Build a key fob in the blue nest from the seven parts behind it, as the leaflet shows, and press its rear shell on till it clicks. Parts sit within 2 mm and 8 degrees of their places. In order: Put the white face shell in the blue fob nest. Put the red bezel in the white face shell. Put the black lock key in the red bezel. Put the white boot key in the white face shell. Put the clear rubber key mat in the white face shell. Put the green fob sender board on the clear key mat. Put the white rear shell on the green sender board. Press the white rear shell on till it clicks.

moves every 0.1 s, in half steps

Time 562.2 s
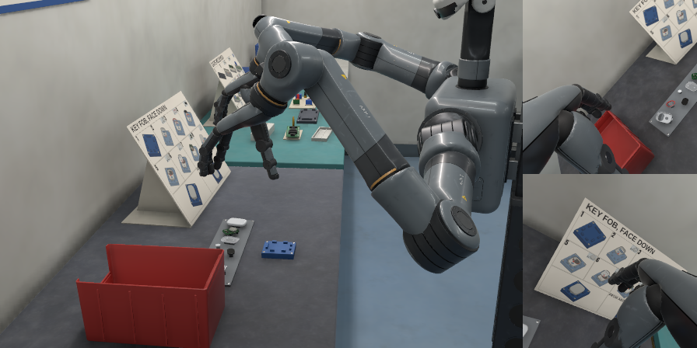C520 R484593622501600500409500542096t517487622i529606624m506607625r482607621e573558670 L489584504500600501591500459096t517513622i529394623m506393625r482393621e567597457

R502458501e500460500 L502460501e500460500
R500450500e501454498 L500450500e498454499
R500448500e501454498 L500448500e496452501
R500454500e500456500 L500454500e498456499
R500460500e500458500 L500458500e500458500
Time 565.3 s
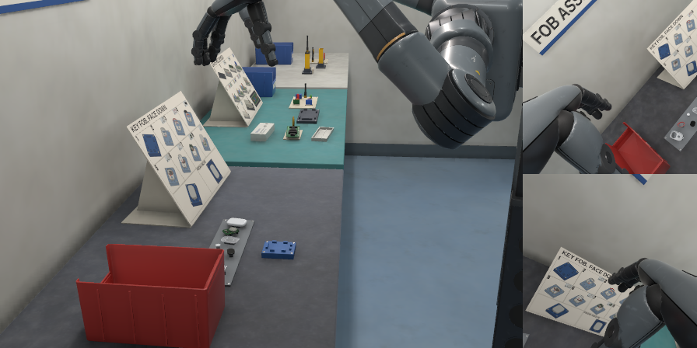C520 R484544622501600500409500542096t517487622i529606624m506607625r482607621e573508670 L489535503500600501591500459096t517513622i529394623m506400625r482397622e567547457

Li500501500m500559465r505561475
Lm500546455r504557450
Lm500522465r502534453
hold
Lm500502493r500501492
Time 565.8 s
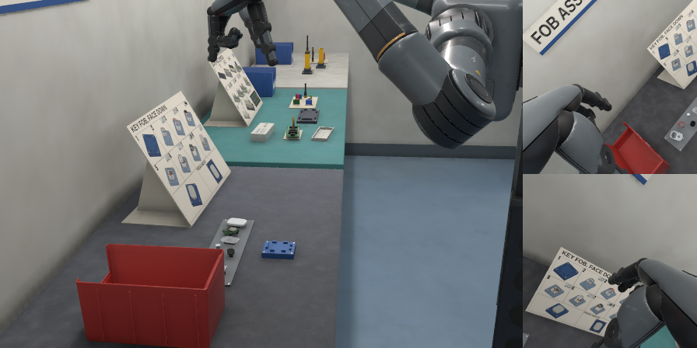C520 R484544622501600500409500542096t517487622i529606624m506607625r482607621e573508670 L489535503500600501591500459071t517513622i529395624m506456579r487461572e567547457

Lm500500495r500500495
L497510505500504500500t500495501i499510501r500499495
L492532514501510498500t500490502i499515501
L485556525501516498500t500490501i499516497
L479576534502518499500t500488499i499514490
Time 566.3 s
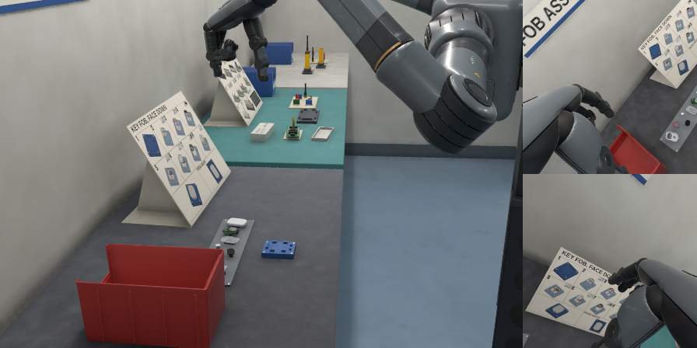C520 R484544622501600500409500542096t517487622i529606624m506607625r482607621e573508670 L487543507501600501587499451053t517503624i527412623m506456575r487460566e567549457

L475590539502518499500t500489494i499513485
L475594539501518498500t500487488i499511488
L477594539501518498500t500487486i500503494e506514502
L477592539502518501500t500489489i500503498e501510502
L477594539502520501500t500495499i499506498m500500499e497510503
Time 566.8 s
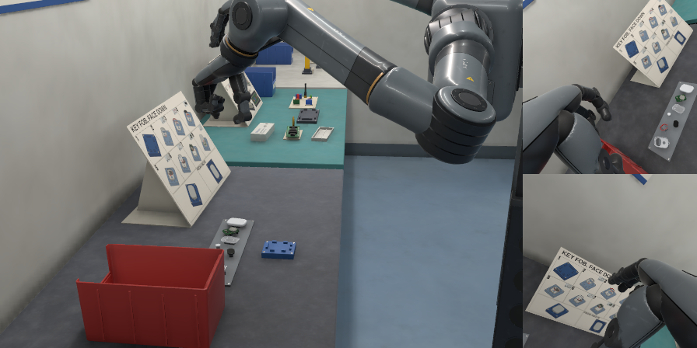C520 R484544622501600501409500542096t517487622i529606624m506607625r482607621e573508670 L481569518504600502578498437027t517484609i527424609m506456575r487460566e568554458

L478594537502520499500t500502500i500502500m500501500e490510506
L478594537502518499500t500498498e486508507
L476594535502518501500t501488495i500507498m500500499r500500499e481512509
L478596536502518501500t500501498i500499500m500499500r500500501
L479596534502518499500t500500499i500499500m500499500
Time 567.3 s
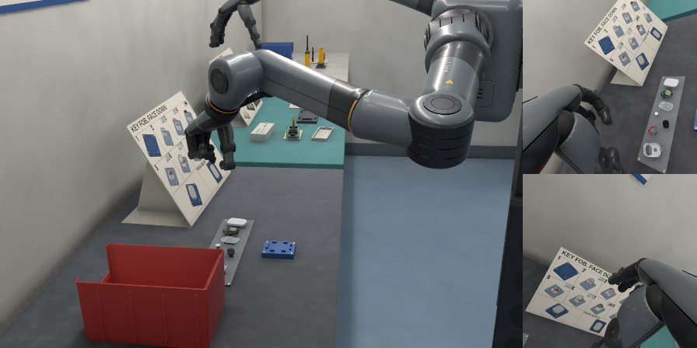C520 R484544622501600501409500542096t517487622i529606624m506607625r482607621e573508670 L475594527506600502566498425020t517479607i526429608m506456574r487460566e563556460

L479596534502518499500t500504501i501495502m500500501r500500501
L481596532502518501500
L482598530502518501500i500499500
L482600528502518499500
L485596525502518499500
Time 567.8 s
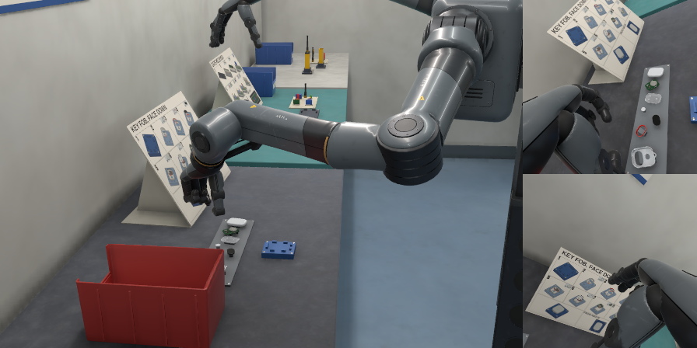C520 R484544622501600501409500542096t517487622i529606624m506607625r482607621e573508670 L471621535508600503552498415024t518481608i526426609m506456575r487460567e555565468

L489588520502518501500
L492574514502518501500
L498556508502518501500
L499536502502516501500
L500516500500508500500
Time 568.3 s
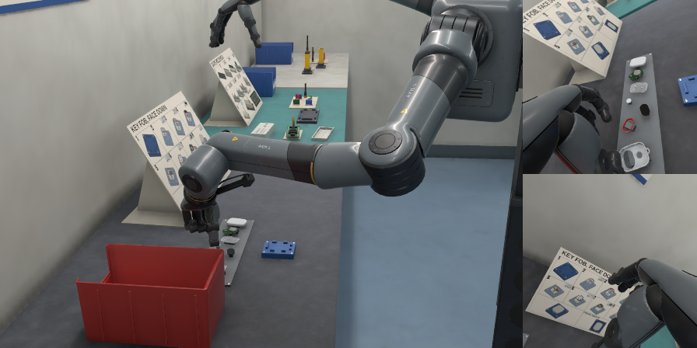C520 R484544622501600501409500542096t517487622i529606624m506607625r482607621e573508670 L469637537509600503538499408024t518481608i526426609m506456575r487460567e551573476

hold
hold
L503518497
L506538493
L506552493501498498500
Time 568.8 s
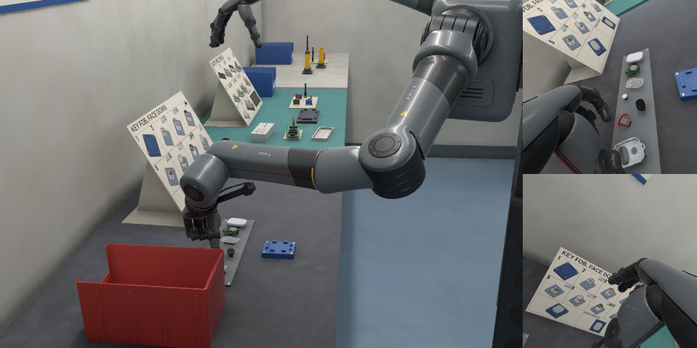C520 R484544622501600500409500542096t517487622i529606624m506607625r482607621e573508670 L470642536509600502538499408024t518481608i526426609m506456575r487460567e551574477

L504554493
L501546496
L501534498
L502516501
hold
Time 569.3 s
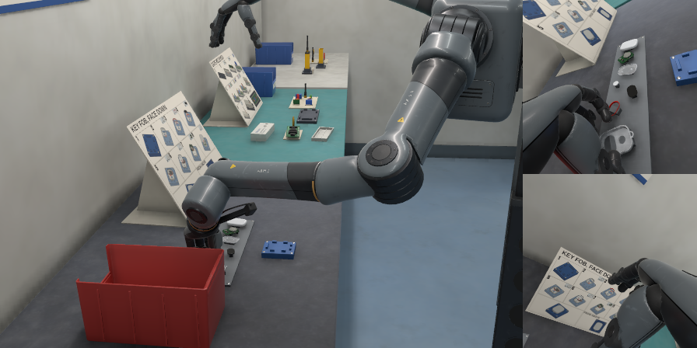C520 R484544622501600500409500542096t517487622i529606624m506607625r482607621e573508670 L471651536510599503539499408024t518481608i526426609m506456575r487460567e551578480

L500500500
hold
hold
L500508500
L501516498500498500500
L501514498
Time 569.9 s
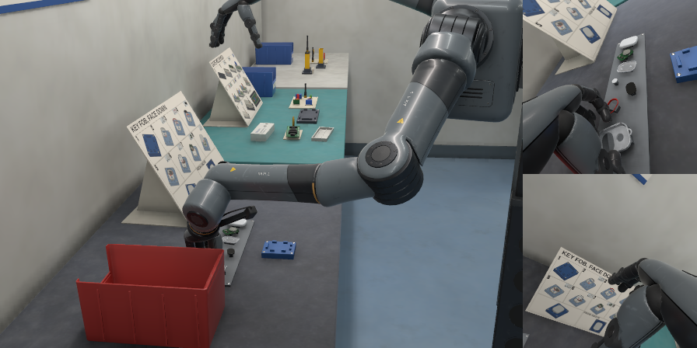C520 R484544622501600500409500542096t517487622i529606624m506607625r482607621e573508670 L470654535510599503540498408024t518481608i526426609m506456575r487460567e551579481

hold
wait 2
Lt500495500i500505500
hold
hold
Li500504500
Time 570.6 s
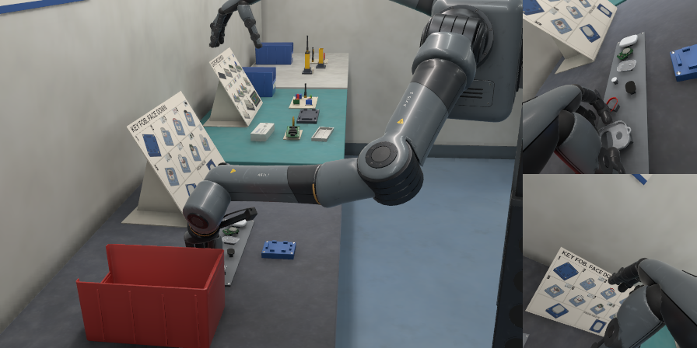C520 R484544622501600500409500542096t517487622i529606624m506607625r482607621e573508670 L470654535510599503540499408018t518477608i526431609m506456575r487460567e551579481

Lt500502500i500501500
Lt500501499i500502499m500500498r500500498
L500500500m500500497r500500497
Lt500498499i500503499
Li500502500m500500497r500500497
Lm500500497
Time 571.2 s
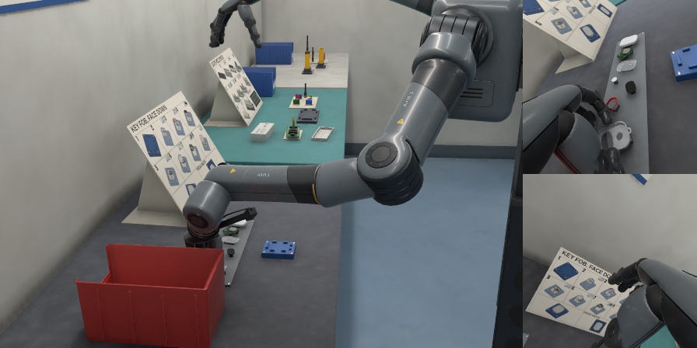C520 R484544622501600500409500542096t517487622i529606624m506607625r482607621e573508670 L470654535510599503540498408018t518478608i526431609m506456571r487460563e551579481

Lm500500497r500499498
L500496500r500499498
L500488500
L509480506500504500500
L524478517500510500500
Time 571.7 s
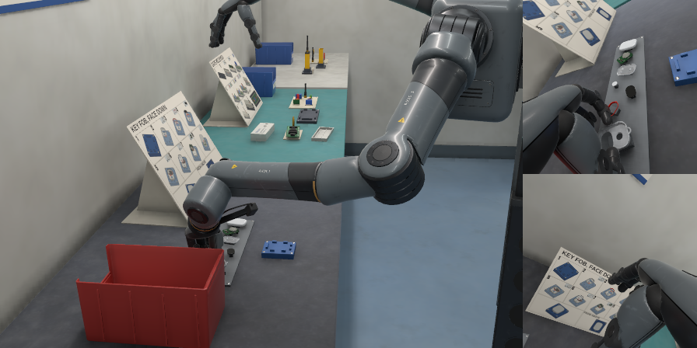C520 R484544622501600500409500542096t517487622i529606624m506607625r482607621e573508670 L472651536510599502538499407017t518478607i526431609m506456569r487459561e551578480

L541480532500514500500
L557486544500516500500
L567492551500516500500
L570494554500516500500
L570496554501516498500
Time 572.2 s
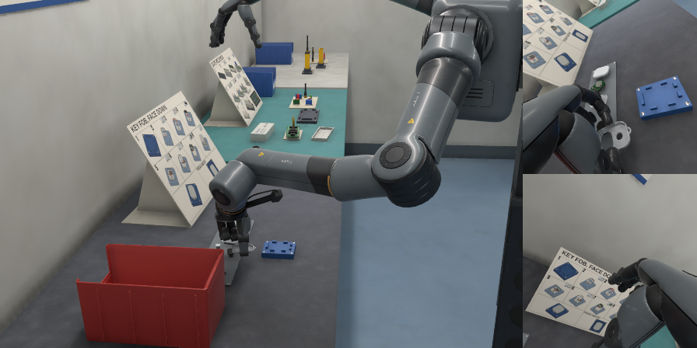C520 R484544622501600500409500542096t517487622i529606623m506607625r482607621e573508670 L488648549510600501524499403017t518478607i526431609m506456569r487459561e556578476

L568498554501516498500
L567502553500516500500
L561504550500516500500
L549506540500516500500
L536510528501518498500
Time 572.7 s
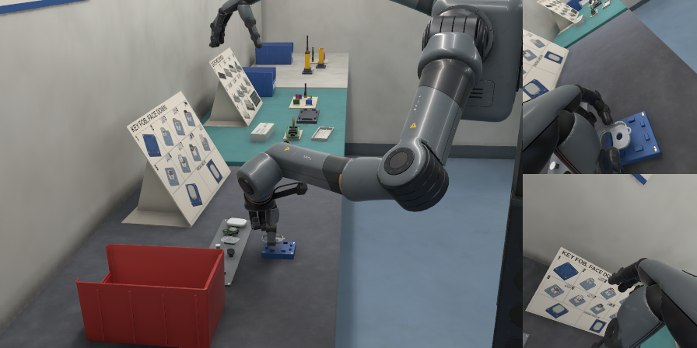C520 R484544622501600500409500542096t517487622i529606624m506607625r482607621e573508670 L504649561510600499509498400017t518478607i526431609m506456569r487459561e559580476

L523508516502514499500
L509504506
hold
hold
hold
L502508499
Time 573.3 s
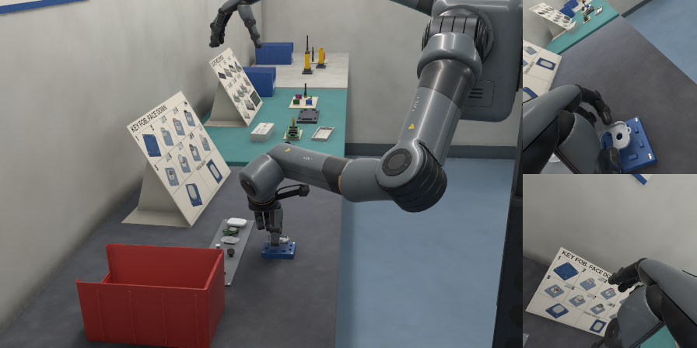C520 R484544622501600500409500542096t517487622i529606623m506607625r482607621e573508670 L506650562511599500505499400017t518478607i526431609m506456569r487459561e559581477

L505516497
L505518495
L503514495
L503508497
hold
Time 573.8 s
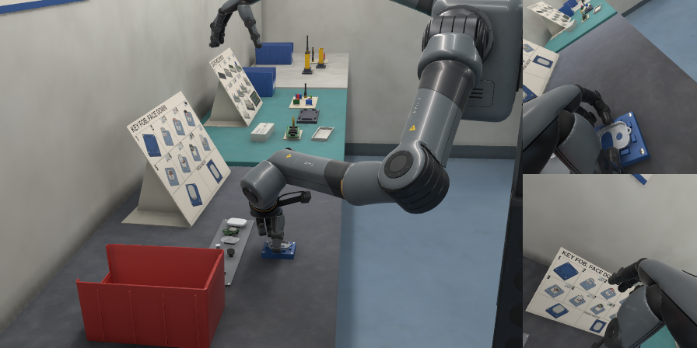C520 R484544622501600500409500542096t517487622i529606624m506607625r482607621e573508670 L507653561511599500505499400017t517478607i526431609m506456569r487459561e560581477

hold
hold
Lt500499500i500502499
Lt501500500i500501500
Lt500501500i500499500
Lt500502500i500498500
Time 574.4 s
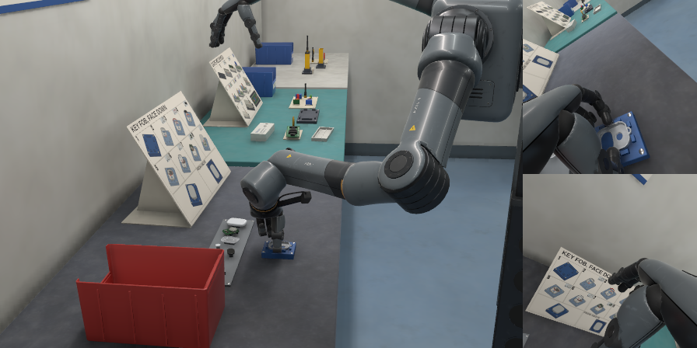C520 R484544622501600500409500542096t517487622i529606624m506607625r482607621e573508670 L507653561511599500505499400018t518478608i526431609m506456569r487459561e560581477

Lt500502500i500497500
Lm500500502r500501502
Lm500500504r500501504
Lm500500505r500501504
Lr500500503
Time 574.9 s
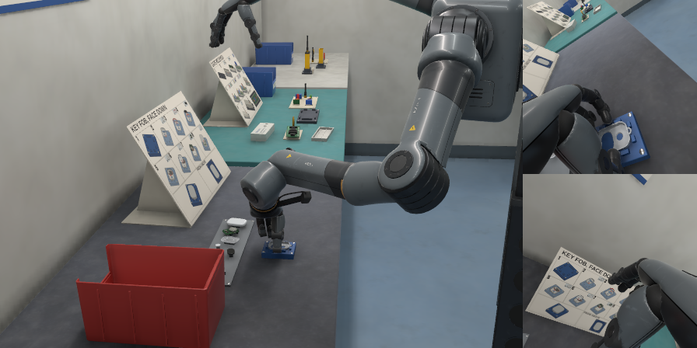C520 R484544622501600500409500542096t517487622i529606624m506607625r482607621e573508670 L507653561511599500505499400021t518480608i526428609m506456573r487460564e560581477

Lm500500502r500500502
hold
L500496500
L500488500
L489480495498488499500t500495500i500505500
L471480486498468499500
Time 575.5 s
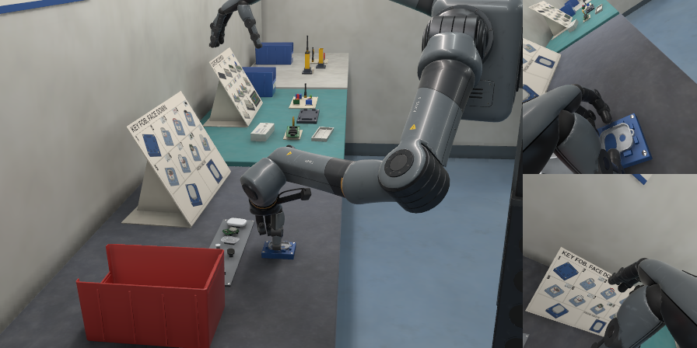C520 R484544622501600500409500542096t517487622i529606623m506607625r482607621e573508670 L506651561511599500508499400020t518479608i526429609m506456574r487460566e560581477

L446486477498448499500i500505500
L423492471500434500500i500503500
L409498467500428500500t500498500i500502500
L408504465498426499500
L412506466498428501500t500501500i500501500
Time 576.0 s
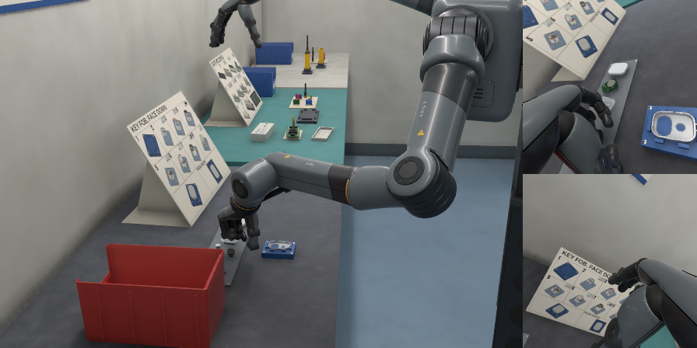C520 R484544622501600500409500542096t517487622i529606624m506607625r482607621e573508670 L486649554511599505561497421012t518474608i526435609m506456574r487460566e564585479

L419508470498432501500t500500499i500503499m500500498r500500499
L434512474498440501500t500501500i500501500m500500501r500500501e511542553
L453516481498448501500t500498499i500502499m500500499r500500499e513538551
L474514489498464501500t499498500i500499500m500500501r500500501
L488506497498484501500
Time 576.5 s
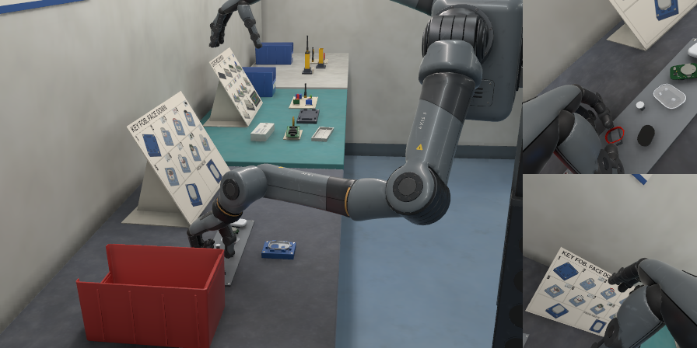C520 R484544622501600500409500542096t517487622i529606623m506607625r482607621e573508670 L470652548508599509592496460010t518473607i525437608m506456574r487460566e566594490

Lm500500501
hold
hold
L499506504
L498510506
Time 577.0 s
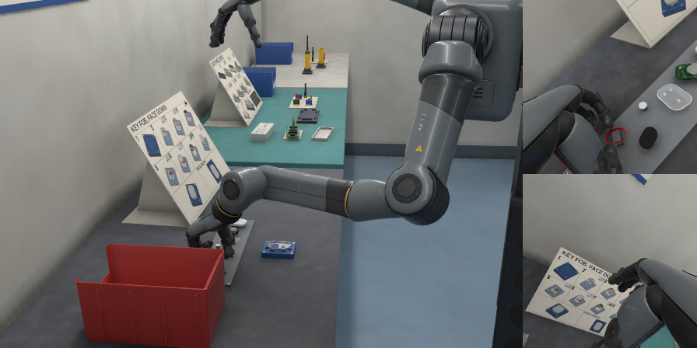C520 R484544622501600500409500542096t517487622i529606624m506607625r482607621e573508670 L470653548507599508592496462010t517472607i526436608m506456575r487460567e566594491

L498510506500502500500
L498508506
L499504504500502500500
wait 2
Lt501498500i500501500
Li500502500m500500499r500500499
Lt500498500m500500501r500500499
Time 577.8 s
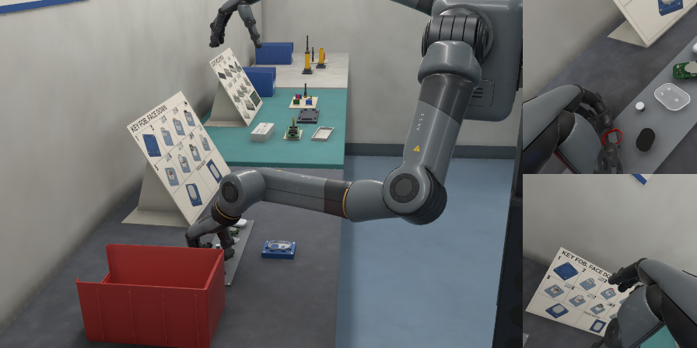C520 R484544622501600500409500542096t517487622i529606624m506607625r482607621e573508670 L470655549507599508592496460008t518471607i525437608m506456574r487460567e565594492

Lm500500499
Lm500500501r500500501
L500502500i500501500m500500499r500499500
L500504500i500502500m500500501r500500501
Lt500501500i500500501
Lt501498500i500501500m500500499r500500499
Lm500500497r500500497
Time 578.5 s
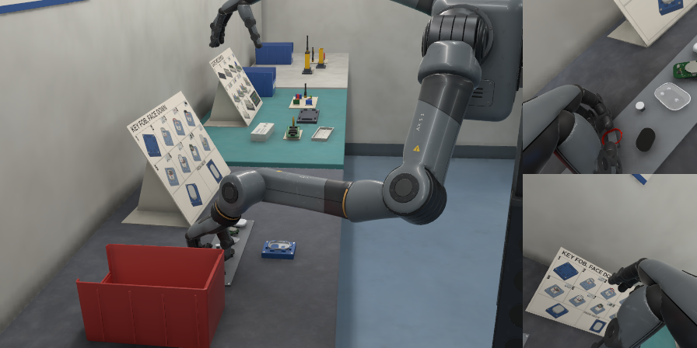C520 R484544622501600500409500542096t517487622i529606624m506607625r482607621e573508670 L469655549507599508592497460006t517470607i525439608m506456575r487460566e565594492

Li500502499
Lt500498499m500500497r500500497
Lm500500497r500500497
Lm500500497
Lr500499498
hold
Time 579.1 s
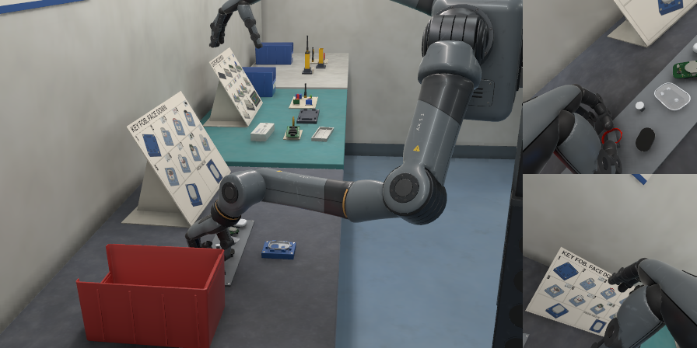C520 R484544622501600500409500542096t517487622i529606624m506607625r482607621e573508670 L469655549507599508592496460005t517469607i525439608m506456569r487459561e565594492

L500494500
L504484501500498500500
L519478505499490502500
L541478511499480502500
L565480520500476500500
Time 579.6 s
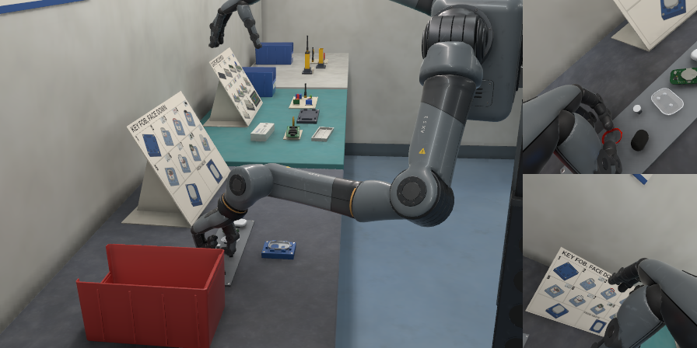C520 R484544622501600500409500542096t517487622i529606624m506607625r482607621e573508670 L474651550506599508594497467005t517469607i525439608m506456569r487459561e570596492

L582484526500474500500
L590490528500474500500
L590496528500476500500
L584500527498476499500
L574504524498474499500
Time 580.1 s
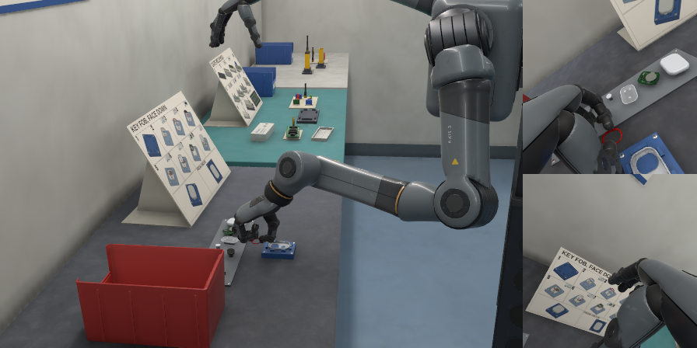C520 R484544622501600500409500542096t517487622i529606624m506607625r482607621e573508670 L496648557504599510599497490005t517469607i525439608m506456569r487459561e591601498

L557508517500474500500
L538510512500478500500
L519508507499486498500
hold
L500502500500500500500
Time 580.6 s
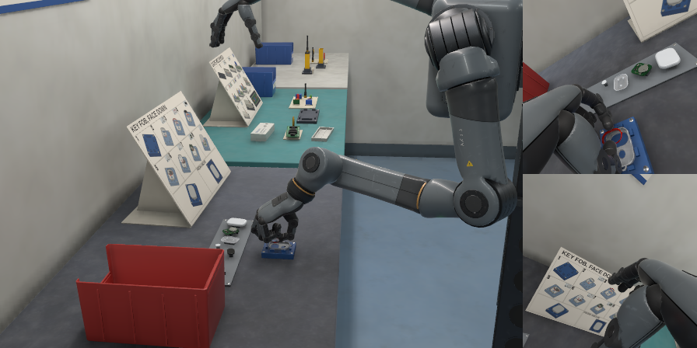C520 R484544622501600500409500542096t517487622i529606623m506607625r482607621e573508670 L505650560503599510600496506005t517469607i525439608m506456569r487459561e601602504

hold
hold
L499508502500502500500
L499516504
L499512504502502501500
